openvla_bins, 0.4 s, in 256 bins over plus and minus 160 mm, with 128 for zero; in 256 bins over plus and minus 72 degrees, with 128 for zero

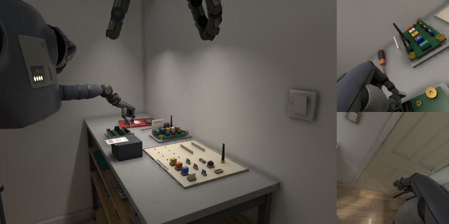R -10 -104 288, 0 98 22, 100 -2 6, 96, tips 15 -12 123, 21 106 124, 4 106 125, -13 107 122, -28 104 102. L -214 59 1278, 8 96 26, -84 20 -50, 0, tips 15 -37 124, 17 -54 125, 6 -45 62, -11 -43 56, -22 -42 51. Base. Camera 414, 0 -98 -21

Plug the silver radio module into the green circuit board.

128 128 128 128 128 128 255 128 128 128 128 128 128 128 128 128 128 128 128 128 128 128 106 130 150 127 129 129 1 128 128 128 128 128 128 128 128 128 128 128 128 128 128 128 128 128 128
